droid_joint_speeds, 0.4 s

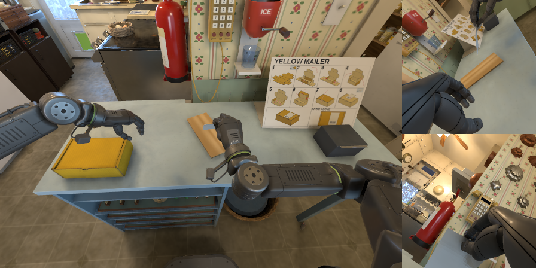R joints 55 46 -86 139 144 81 -87, 495 -68 996, 82 21 -54, 55 1 84, 0, tips 12 37 103, 17 44 105, 2 45 105, -10 40 101, -23 41 91. L joints 73 69 -74 113 98 -49 -21, 507 198 948, 7 -12 -99, -51 85 -14, 26, tips 12 -20 105, 17 -59 106, 3 -58 105, -10 -59 102, -23 -61 92. Torso joints 681. Base. Head -3 48. Camera 152 -3 1349, 66 -3 -75, -5 -100 0

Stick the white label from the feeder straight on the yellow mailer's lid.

[-0.56, -1.20, 0.33, -0.73, -0.59, 0.02, -0.59, 1.00, 0.000, 0.000, 0.000, 0.000, 0.000, 0.000, 0.000, 0.000, 0.000, 0.000, 0.000, 0.000, 0.000, 0.000, 0.000, 0.00, 0.00, 0.00, 0.00, 0.00, 0.00, 0.00, 0.68, 0.000, 0.000, 0.000, 0.000, 0.000, 0.000, 0.000, 0.000, 0.000, 0.000, 0.000, 0.000, 0.000, 0.000, 0.000, -0.001, 0.000, 0.000, 0.000, 0.00, 0.00]
